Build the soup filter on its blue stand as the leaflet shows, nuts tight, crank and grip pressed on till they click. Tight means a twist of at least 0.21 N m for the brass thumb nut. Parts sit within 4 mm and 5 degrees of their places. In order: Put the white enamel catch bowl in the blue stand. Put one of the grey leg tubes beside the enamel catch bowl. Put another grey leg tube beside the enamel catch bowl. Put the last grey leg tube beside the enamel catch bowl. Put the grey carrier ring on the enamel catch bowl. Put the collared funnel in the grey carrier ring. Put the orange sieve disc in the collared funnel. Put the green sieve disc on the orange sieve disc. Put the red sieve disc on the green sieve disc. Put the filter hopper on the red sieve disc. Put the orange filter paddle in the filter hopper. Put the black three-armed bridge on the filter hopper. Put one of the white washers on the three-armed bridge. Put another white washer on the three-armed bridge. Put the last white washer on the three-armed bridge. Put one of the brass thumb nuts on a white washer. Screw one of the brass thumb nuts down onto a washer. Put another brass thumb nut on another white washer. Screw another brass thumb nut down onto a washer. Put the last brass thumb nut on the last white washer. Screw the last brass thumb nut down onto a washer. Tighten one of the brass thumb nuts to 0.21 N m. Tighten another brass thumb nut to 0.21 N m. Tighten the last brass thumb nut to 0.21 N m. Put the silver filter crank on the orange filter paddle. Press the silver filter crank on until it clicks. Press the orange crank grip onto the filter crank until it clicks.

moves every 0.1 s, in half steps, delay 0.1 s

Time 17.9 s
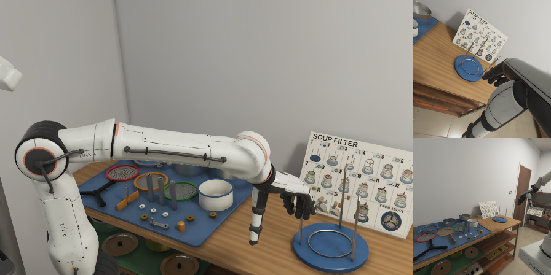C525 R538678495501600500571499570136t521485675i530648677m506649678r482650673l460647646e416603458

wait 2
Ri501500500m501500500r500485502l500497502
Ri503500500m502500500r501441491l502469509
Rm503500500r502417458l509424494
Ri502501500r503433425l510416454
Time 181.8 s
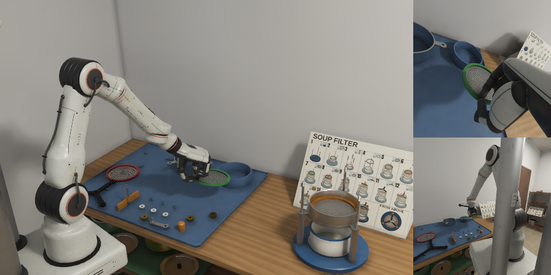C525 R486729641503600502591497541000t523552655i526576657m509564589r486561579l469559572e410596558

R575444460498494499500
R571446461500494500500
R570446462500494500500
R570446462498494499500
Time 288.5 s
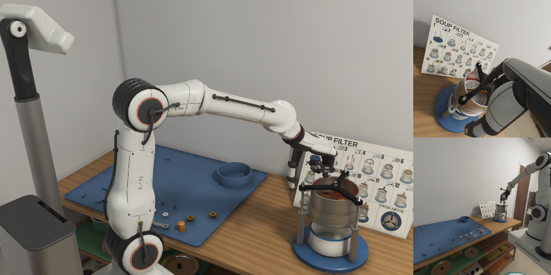C525 R572685563504600505589494544069t522502677i521623678m509562606r486557594l470555585e461591486

R409522583t500512500i500488492
R409522581498500504500t500512500i501488485
R408524578t500510496i502488481
R405528575t500510490i502490487
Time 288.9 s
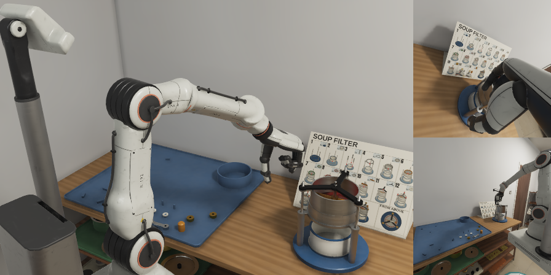C525 R552690581503600503590496544044t522518676i522605666m509562606r486557594l470555585e458590487

R401532571t501510482i502492494
R400540562499500502500t500506486i500498499
R400546558t501507489i500498500
R399552549t501506498
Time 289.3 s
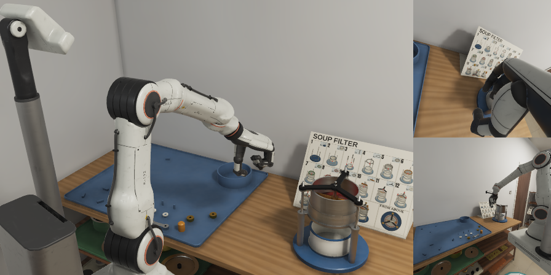C525 R528699597503600502590496543027t523531658i524596657m509562606r486557594l470555585e457591494

R399556540500500504500t500504502i501494498m500500498r500500498l500500499
R399560533t500498499i500499500m500500499r500501500l501500500
R400564527t501501497m500500501r500500501l501500500
R398566524m500500501r500500501l500500501
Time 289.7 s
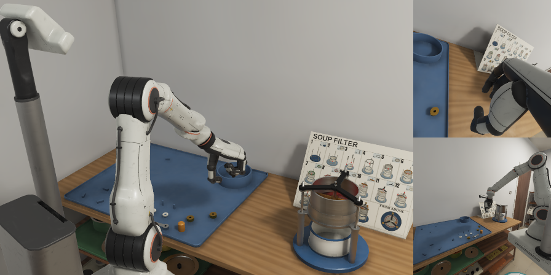C525 R508711605502600501590497543023t523534657i524593656m509562604r486557593l470555584e456592499

R401564523t501504499
R401564523498500504500t500507498i501495498m500500499r500500499l500500499
R399566523t500503500i500500499m499500500r499500500l501500500
R401564523i500501500m500500501r500500501
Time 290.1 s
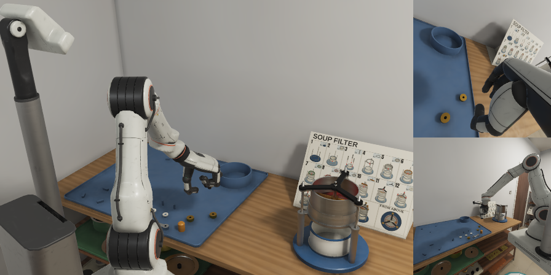C525 R486726610501600500591499543016t524540654i525592656m509562605r486557593l470555584e452595510

R406562521m500500501r500500501
R413558520
R422550519
R432540517
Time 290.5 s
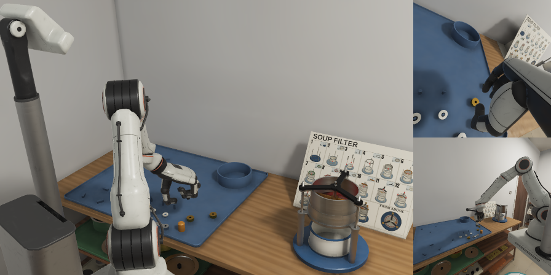C525 R466739616501600500590499543018t524539655i524594656m509562606r486557594l470555585e445601522

R445530516
R457524514
R467516512
R480508507
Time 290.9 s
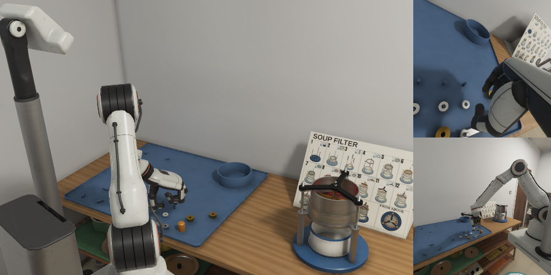C525 R454746620501600500590499543018t524539655i524594656m509562606r486557594l470555585e439607530

R493502501499500502500
hold
hold
hold
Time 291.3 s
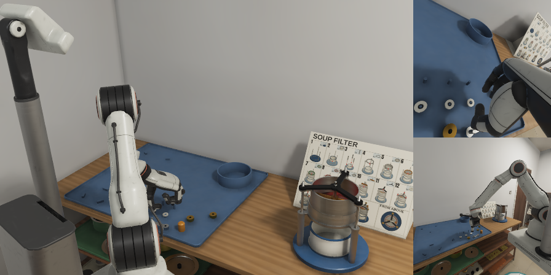C525 R453747620500600500590500543018t524539655i524594656m509562606r486557594l470555585e438608531

hold
R502498496
R503498497
hold
hold
